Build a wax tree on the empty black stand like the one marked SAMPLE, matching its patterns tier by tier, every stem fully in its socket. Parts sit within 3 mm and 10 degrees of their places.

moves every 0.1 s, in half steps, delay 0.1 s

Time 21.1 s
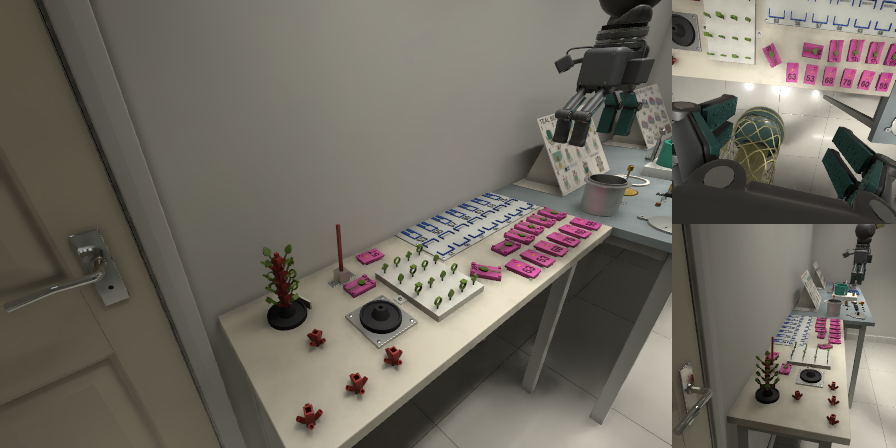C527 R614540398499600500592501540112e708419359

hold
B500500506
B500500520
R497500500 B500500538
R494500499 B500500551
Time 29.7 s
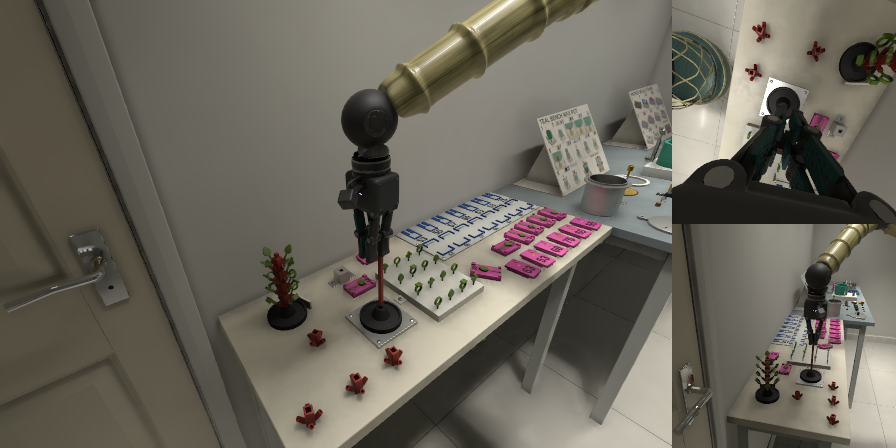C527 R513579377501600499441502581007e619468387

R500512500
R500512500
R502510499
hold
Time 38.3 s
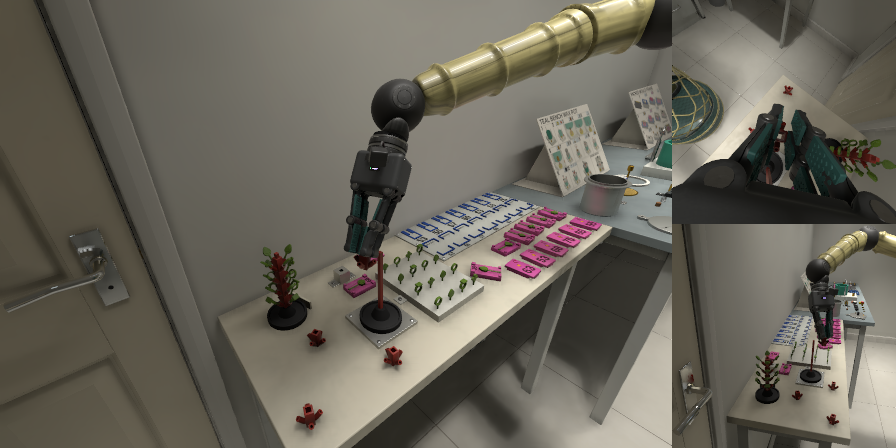C527 R508564363465582455421500561014e642488409

R520514572500536500500
R511538539502514499500
R503536515
R500518503
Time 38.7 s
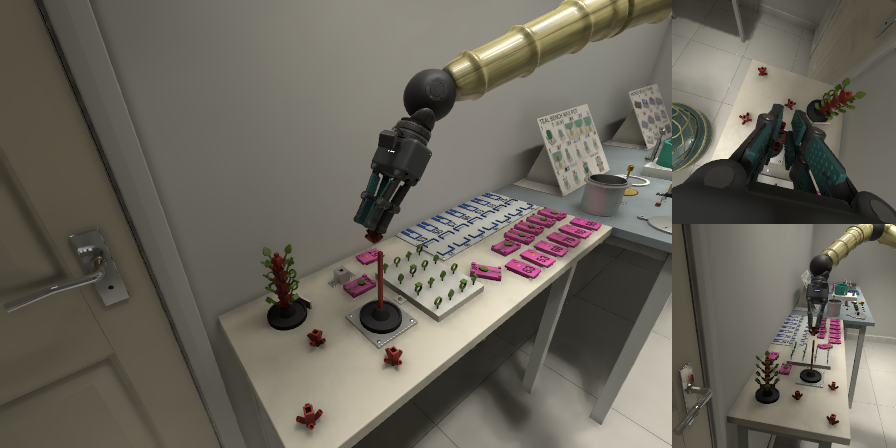C527 R513565378453582467443500582014e653480409

R502504499
R502500499
hold
hold
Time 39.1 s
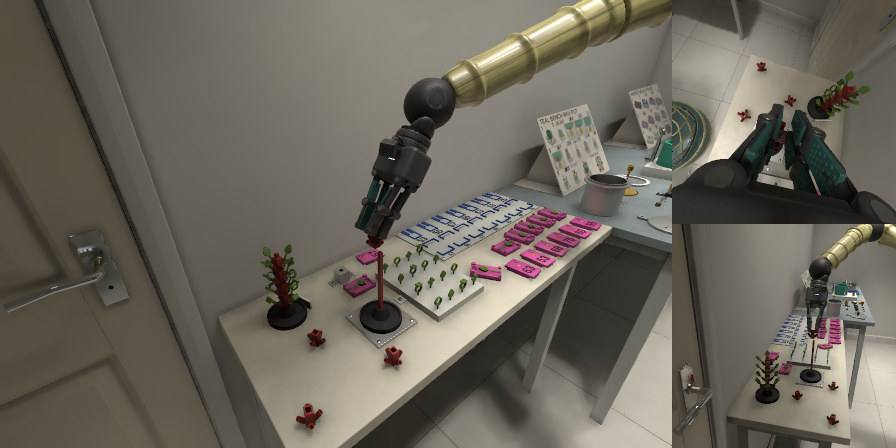C527 R513567379453582467443500582014e652481409

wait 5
R499500498
hold
hold
hold
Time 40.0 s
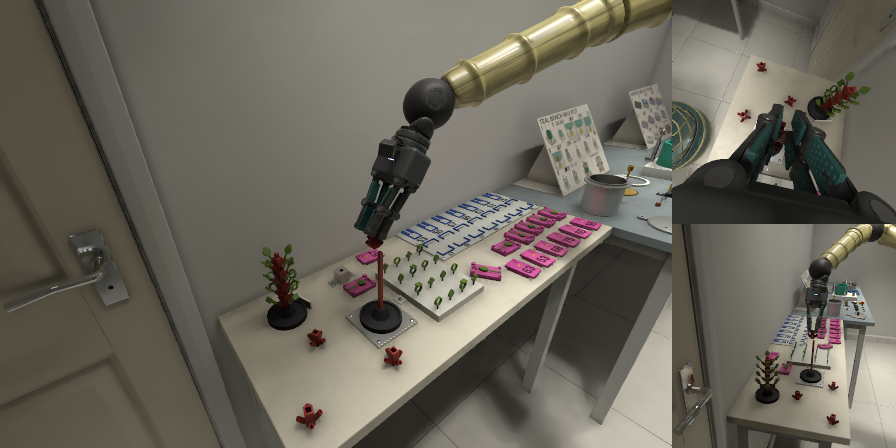C527 R513567379453582467443500582014e652481409

R507502500
R513506498
R512506499498498501500
R507504500
R503506500
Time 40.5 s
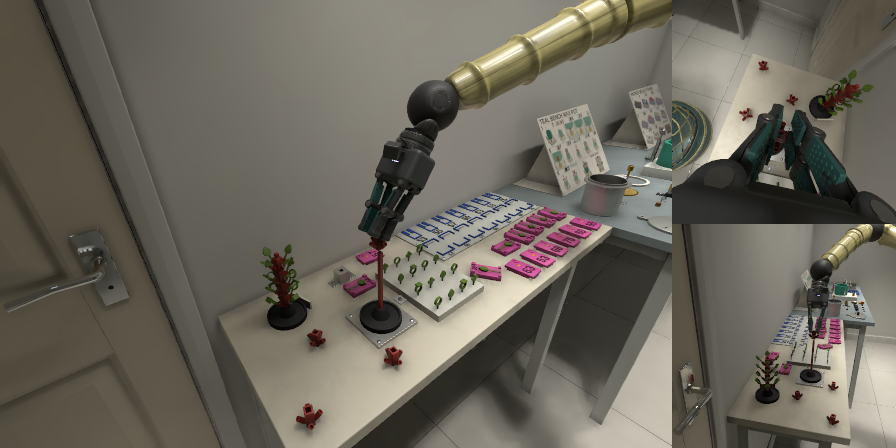C527 R515568379453582467442500582014e654481410

R502506499
R500508497
R499510498
R500512500
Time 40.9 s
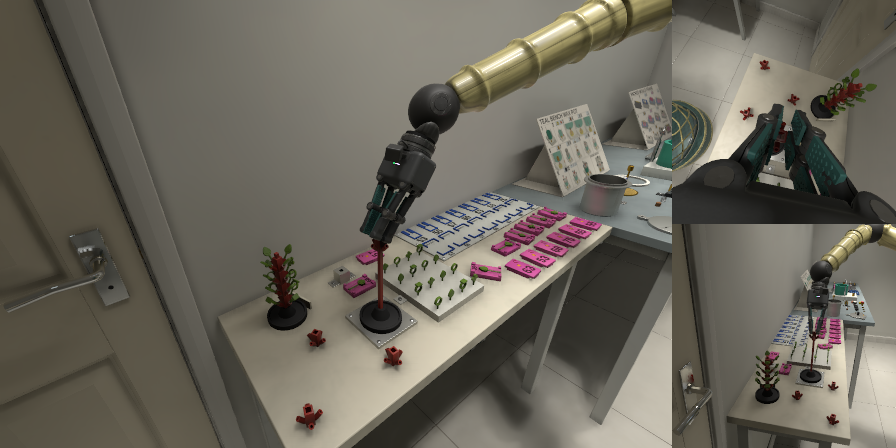C527 R515570379453582466442500581014e654482411

R500510500
hold
hold
hold
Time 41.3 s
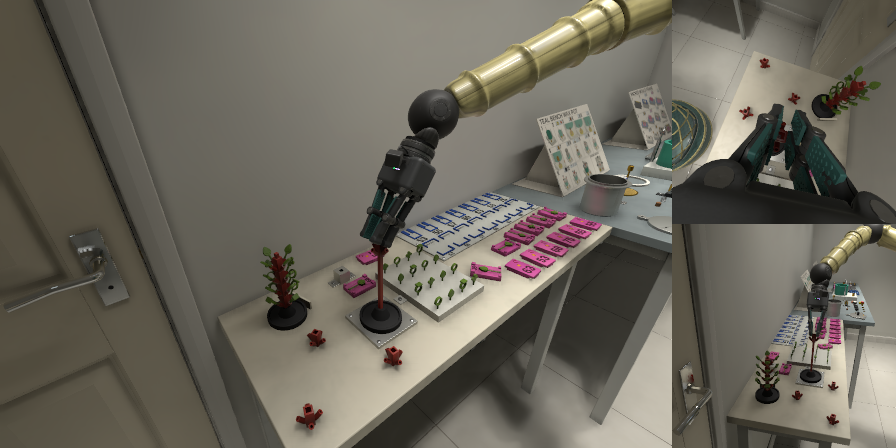C527 R515572379453582466442500581014e654483411

R500508500
R500518500e495514503
R499536498e492524506
R499552498e489528505
